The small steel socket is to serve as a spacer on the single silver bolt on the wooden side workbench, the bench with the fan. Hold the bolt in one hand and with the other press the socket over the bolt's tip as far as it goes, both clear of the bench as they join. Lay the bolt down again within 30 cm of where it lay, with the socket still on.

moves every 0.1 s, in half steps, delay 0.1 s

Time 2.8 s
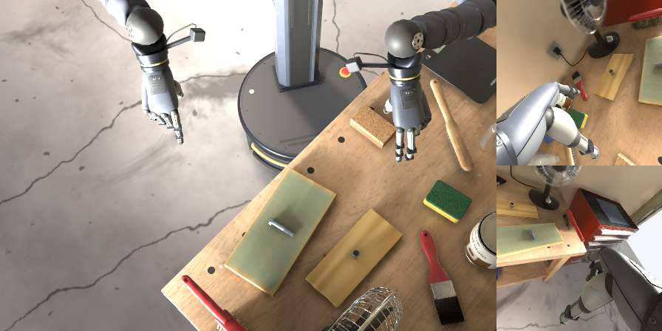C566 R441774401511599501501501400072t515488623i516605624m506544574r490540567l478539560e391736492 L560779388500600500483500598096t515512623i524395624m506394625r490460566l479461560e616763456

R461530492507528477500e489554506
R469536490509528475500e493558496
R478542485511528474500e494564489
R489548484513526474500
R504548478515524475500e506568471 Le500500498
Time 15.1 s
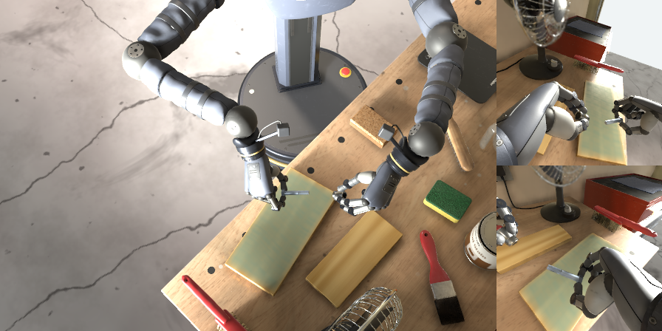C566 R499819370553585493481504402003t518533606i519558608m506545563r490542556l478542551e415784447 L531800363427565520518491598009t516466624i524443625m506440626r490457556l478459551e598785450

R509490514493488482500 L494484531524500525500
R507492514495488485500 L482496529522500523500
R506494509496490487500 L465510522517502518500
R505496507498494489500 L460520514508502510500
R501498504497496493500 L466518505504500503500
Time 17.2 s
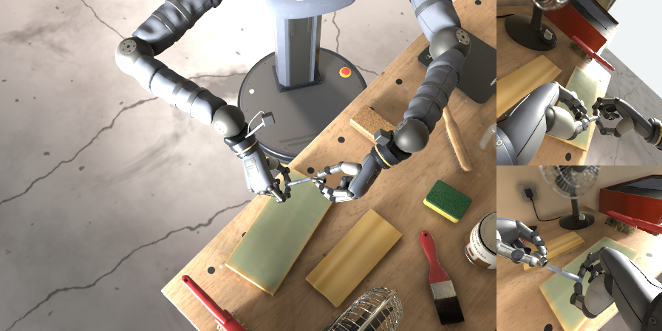C566 R502817374566575495493500400003t518533606i519558608m506545563r490542556l478542551e410787453 L521803372414544526513468594009t515466624i523443625m506440625r490457556l478459551e603793452

L498502502505498503500
L494504501509498506500
L494504501507498504500
L496502499
L498500502
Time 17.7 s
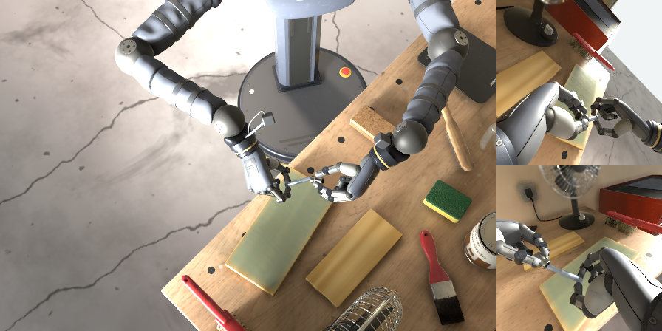C566 R502817374566575495493500400003t518533606i519558608m506545563r490542556l478542551e410786453 L519803372413540527512464593009t515466624i523443625m506440625r490457556l478459551e601794452

L497496505
L497496505
L499498506
L498500508498498500500
L500500508496494497500
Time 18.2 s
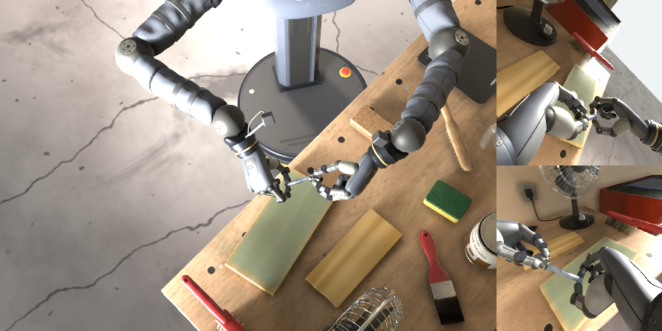C566 R502817374566575495493500400003t517533606i519558608m506545563r490542556l478542551e410787453 L519803373413541526511465593009t515466624i523443625m506440625r490457556l478459551e603794452

Rt503508496i501492495r500501500 L500498508493486495500
L500498508487480491500
L498496510485476491500
L498496512486476489500
L496498509487478491500
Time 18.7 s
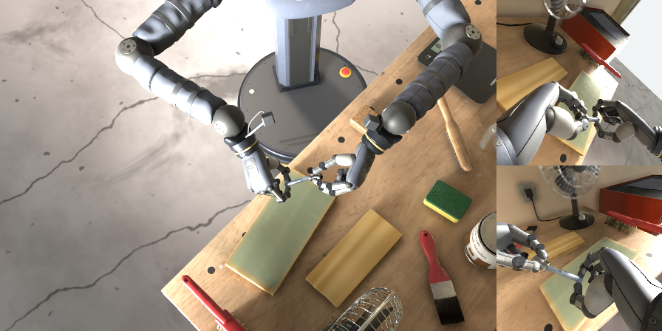C566 R502817374566575495493500400003t518533606i520558607m506545563r490543556l478542551e410787453 L519803374413548508494473596009t515466624i523443625m506440625r490457556l478459551e610793454

L495500507489480492500
L493500505491484494500i500502500
L495498503493488495500e504490501
L498500502
L500500500
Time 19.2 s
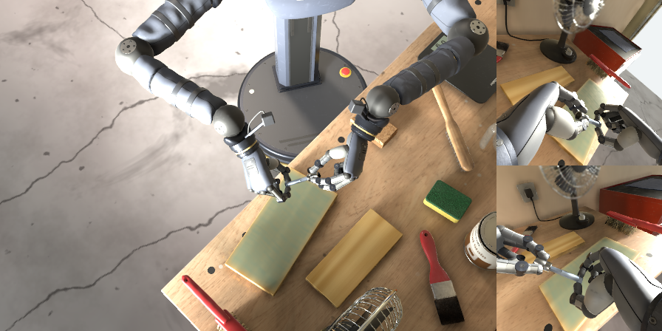C566 R502817374566575495493500400003t519533606i520558607m506545563r490543556l478542551e410787453 L517803375416554490478483596009t516466624i524443626m506440625r490457556l478459551e613790455

hold
hold
L492504500500498502500t499488496i499503499
L485510501499498504500
L482512500
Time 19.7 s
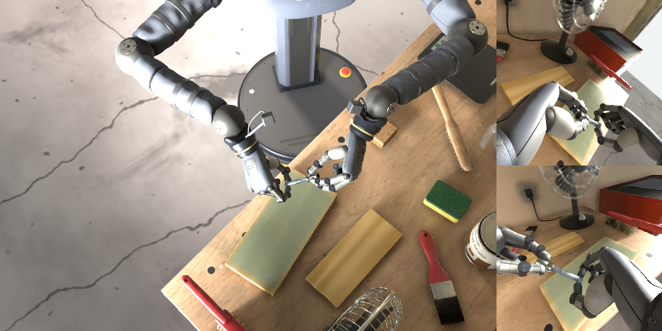C566 R502817374566575495493500400003t519533606i520558607m506545563r490543556l478542551e410787453 L516803375416553489477483596009t515466624i524443626m506440625r490457556l478459551e612790455

L482510500
L485508501t500486495i499504498m499510496
L492504500t500484494i499505498
Lt501483494m499511495
Li499506498
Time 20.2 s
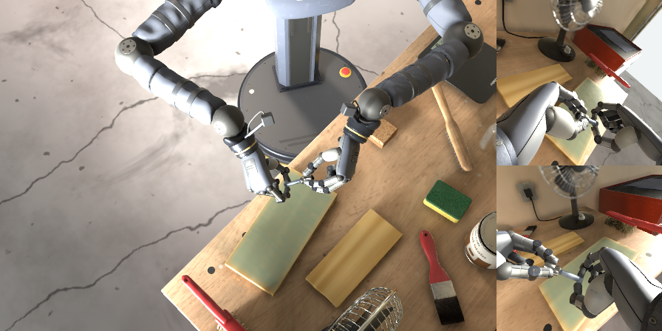C566 R502817374566575495493500400003t519533606i520558607m506545563r490543556l478542551e410787453 L513805375416553489477483596008t515465624i524443625m506440625r490457556l478459551e610792454

Rt502510495i501490495 Lt501481493m500513494
Rt502511495 Lt501480492i498507497
Rt502512494i501488494 L498502502500500502500
L496504501
L494504501
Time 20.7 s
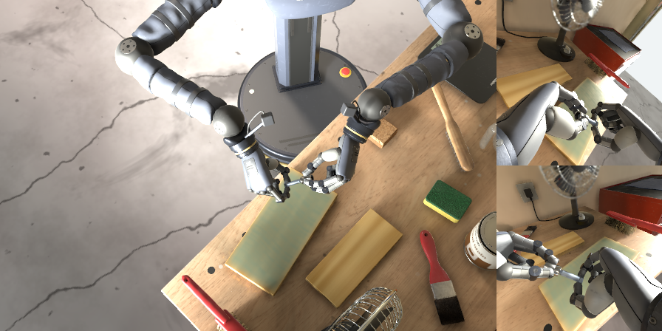C566 R502817374566575495493500400003t518534606i518558607m506545563r490543556l478542551e410787453 L513805375415552489477483596008t516464624i523443625m506440625r490457556l478459551e610792454

L492504500
L490504500
hold
hold
hold
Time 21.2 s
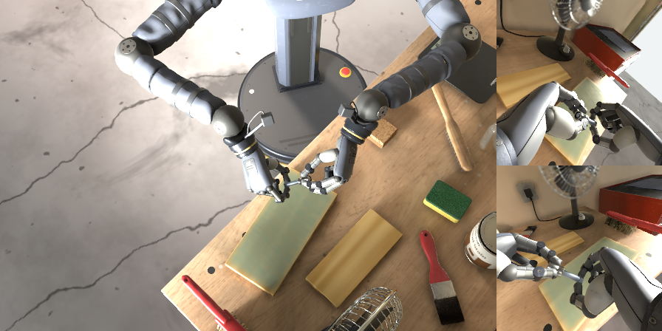C566 R502817374566575495493500400003t518534606i518558607m506545563r490543556l478542551e410787453 L512806375415552489477483596008t516464624i523443625m506440625r490457556l478459551e609793454

L491506502
L483510503
L475514501
L473514501
L473514501
L477512502e485500495
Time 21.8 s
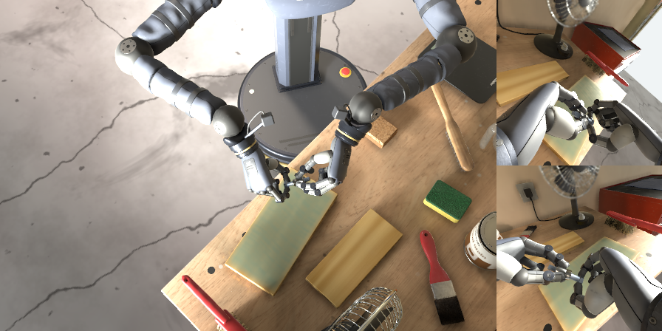C566 R502817374566575495493500400003t518534606i518558607m506545563r490543556l478542551e410787453 L508808375415552489477483596007t516464624i523443625m506440625r490457556l478459551e606794453

L484510501
L487506502
hold
hold
Lt500480492m499514493
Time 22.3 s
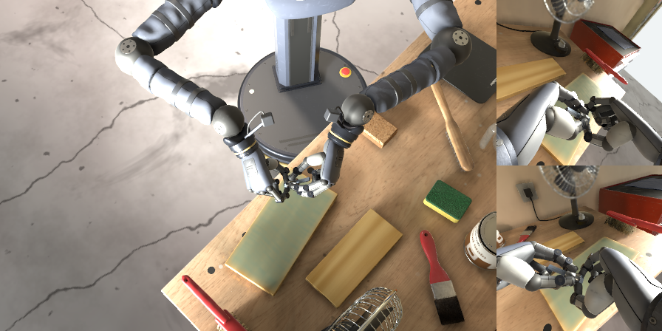C566 R502817374566575495493500400003t518534606i518558607m506545563r490543556l478542551e410787453 L505810375415552489477483596007t516464624i523443625m506440625r490457556l478459551e604794452

hold
hold
L500500502
L502498502
L504498503
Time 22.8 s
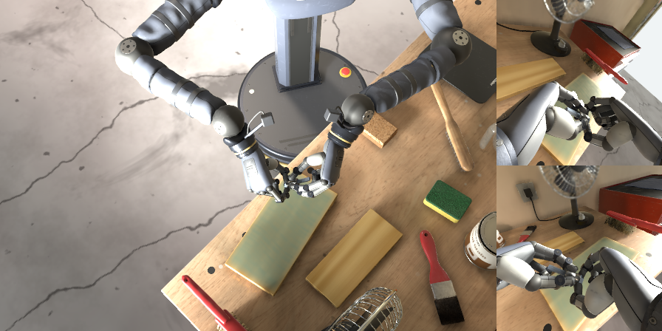C566 R502817374566575495493500400003t518534606i518558607m506545563r490543556l478542551e410787453 L505810375415552489477483596007t516464624i523443625m506440625r490457556l478459551e604794452

L504498501
L502498500
Lt499487495i500504499m500511495
hold
hold
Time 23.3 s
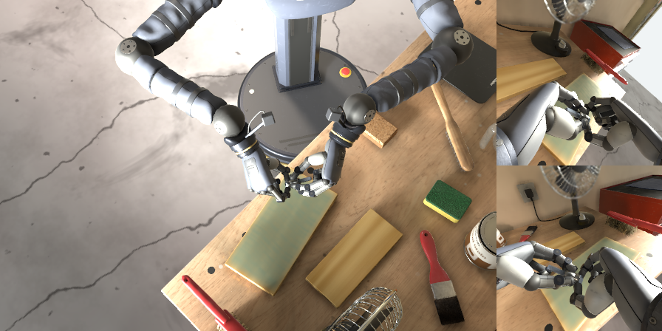C566 R502817374566575495493500400003t518534606i519558607m506545563r490543556l478542551e410787453 L506810375415552489477483596008t516464624i524443625m506440625r490457556l478459551e604794452

Lt499493498i499502499m499506498
Lt500499500i499500500m499500500
Lt500501500i499498500m500499500
Lt500502500i500497500m500497500
Lt500504500i500496500m500497500
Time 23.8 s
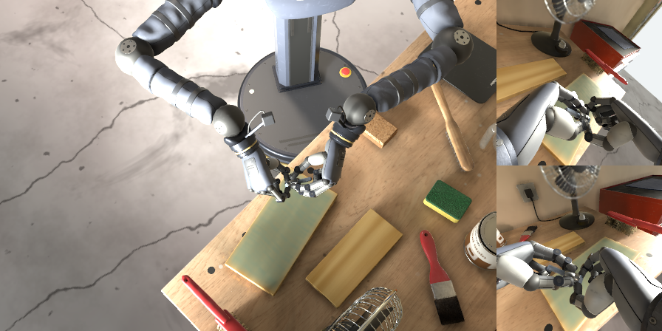C566 R502817374566575495493500400003t519534606i519558607m506545563r490543556l478542551e410787453 L506810375415552489477483596011t515466624i523441625m506438626r490457556l478459551e604794452

Lt500508500i500491500m500493499r500501502l500501501
Lt500516500i500482500m500484499r500500504l501503503
Lt500516500i500483500r500501505l500502505
Lr500503505
Lm500497500r500503504l500500502
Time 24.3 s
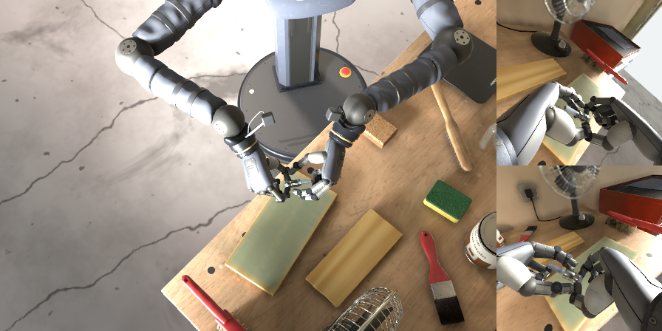C566 R502817374566575495493500400003t519534606i518558607m506545563r490543556l478542551e410787453 L506810375415552489477483596040t515480624i524425625m506423625r490457559l479461554e604794452

Lr500502503l500499503
Lr500499503
Lr500500502
Lr500500502l501500501
L506496501
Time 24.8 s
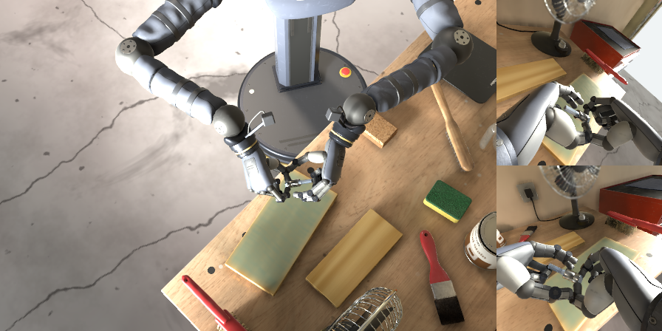C566 R502817374566575495493500400003t519534606i518558607m506545563r490543556l478542551e410787453 L506810375415552489477483596050t515485624i523421625m506420625r490460565l478460558e604794452

Rt500512494 L516490501l501500501
L534478503l500501501
L556466503
L571452504
L575440503e551466518
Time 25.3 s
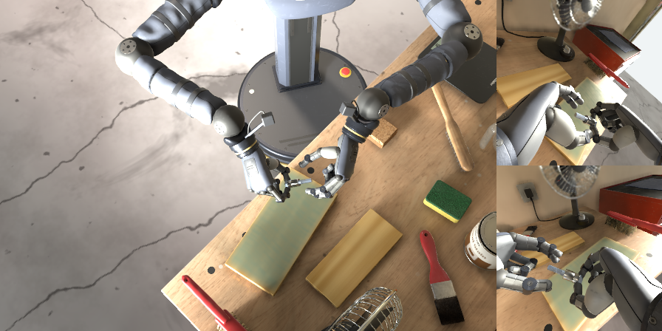C566 R502817374566575495493500400003t518534606i518558607m506545563r490543556l478542551e410787453 L515804375415552489477483596050t515485624i523421625m506420625r490460566l478461559e610792454

R498502498 L571434504e549462520
R494506491501500504500 L563432502e539466518
R488512479502502513500 L547444501e524474511
R481518464502506521500 L530464502e515482507
R475526450503508525500 L516480501e507490504
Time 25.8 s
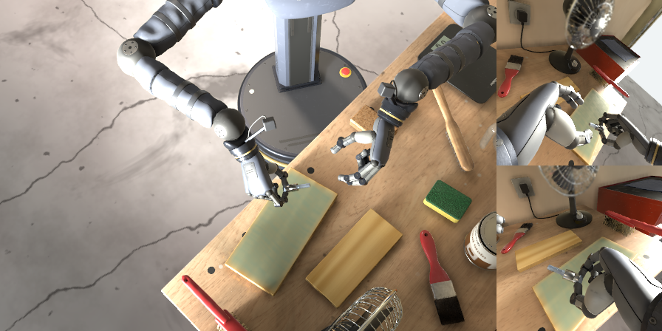C566 R500819371561579495492500400003t518534606i518558607m506545563r490543556l478542551e411786452 L531788376415552489477483596050t515485624i523421625m506420625r490460566l478461559e621784459

R471530441502508529500 Le502494500
R469534441504508533500
R471534443504508533500
R478532459502506529500 L502500500
R490528480501504525500
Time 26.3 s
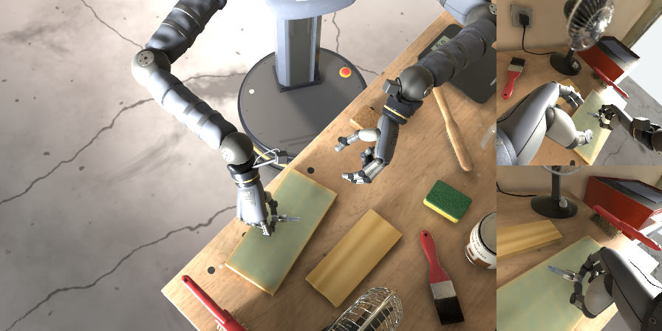C566 R491829355537593495485501401003t518534606i518558607m506545563r490543556l478542551e421785443 L532786376415552489477483596050t515485624i523421625m506420625r490460566l478461559e622782459

R497522495502502519500
R500518500502500511500
R500510500499500504500e505496497
hold
R500500502
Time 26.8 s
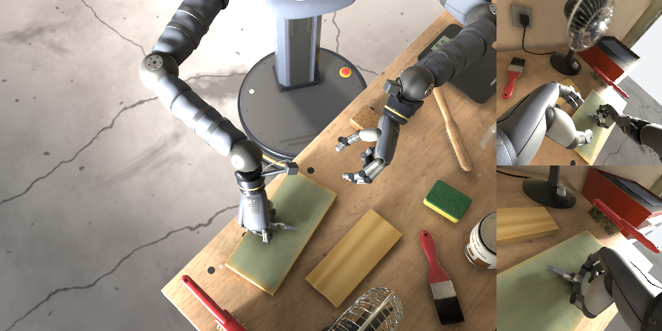C566 R490833354525597496483500401003t518534606i518558607m506545563r490543556l478542551e426785440 L533786376415552489477483596050t515485624i523421625m506420625r490460566l478461559e623782459

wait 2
Rt500506498i501494497
Rt500500501i500499500
Rt500498500i500501500
Rt500497500i500502500
Rt500496499i500503499
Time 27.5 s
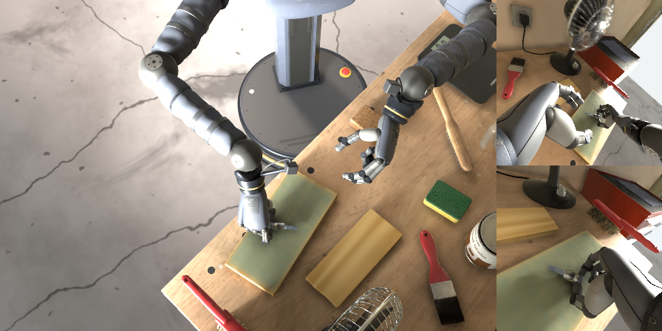C566 R490833354525597496483500401005t518533607i518559608m506545563r490543556l478542551e426785440 L533786376415552489477483596050t515485624i523421625m506420625r490460566l478461559e623782459

Rt500493500i499509499m500499503r500499502l500499501
Rt498485501i498517499m500499507r500500504l501497503
Rt498488502i498515500m500498508r500499505l501498505
Rt497489500m500499507r500497505
Rt497493499m500500505r500497504
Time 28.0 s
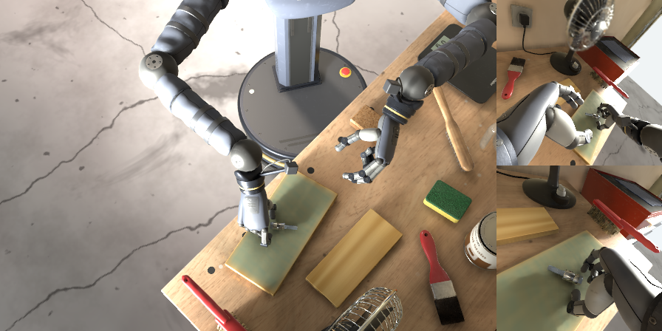C566 R490833354526597496483500401025t517519607i517574607m506544569r490542560l478539554e426785440 L533786376415552489477483596050t515485624i523421625m506420625r490460566l478461559e623782459

Rr500498503l500501503
Rt499495499r500500502
R500504500r500500502l500500503
Rt500497499
R500500500t500498499r500500502
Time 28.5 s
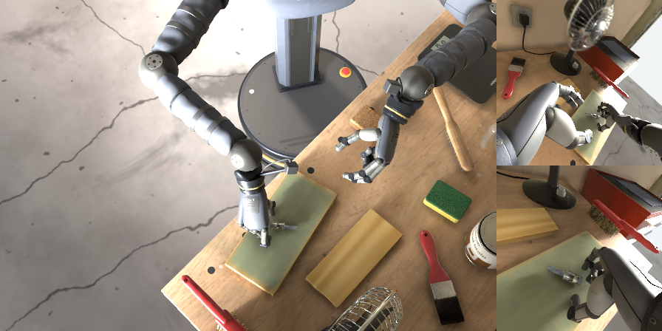C566 R490833354526597496483500401031t515514607i516577607m506544574r490540565l478540558e426784440 L533786376415552489477483596050t515485624i523421625m506420625r490460566l478461559e623782459

R500490500
R500476502l501500501
R499460506t501502499
R493446515t501503499
R486430528
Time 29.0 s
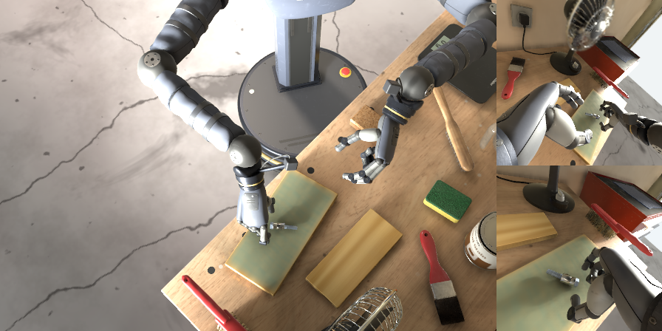C566 R490827355525597496484500401031t515515607i516577607m506544574r490540566l479539560e425783440 L533786376415552489477483596050t515485624i523421625m506420625r490460566l478461559e623782459

R481426533
R481432533e474466519
R487448526
R493466517
R496482509
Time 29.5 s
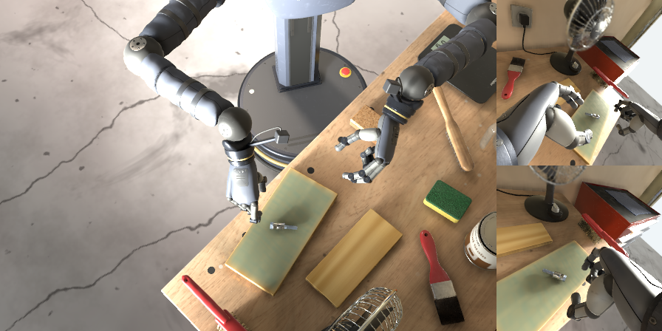C566 R485810363526597495483500401029t516517607i516577607m506544574r490540566l479539560e418775445 L533786376415552489477483596050t515485624i523421625m506420625r490460566l478461559e623782459

R497492504
hold
hold
hold
hold
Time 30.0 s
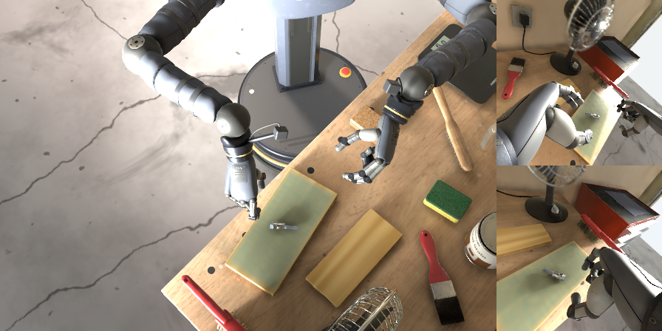C566 R485809363525597496483500401029t516517607i516577607m506544574r490540566l479539560e418775445 L533786376415552489477483596050t515485624i523421625m506420625r490460566l478461559e623782459

hold
hold
hold
hold
hold
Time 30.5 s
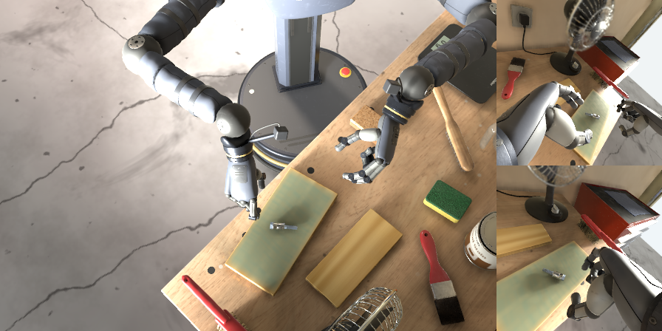C566 R485809363525597496483500401029t516517607i516577607m506544574r490540566l479539560e418775445 L533786376415552489477483596050t515485624i523421625m506420625r490460566l478461559e623782459

done
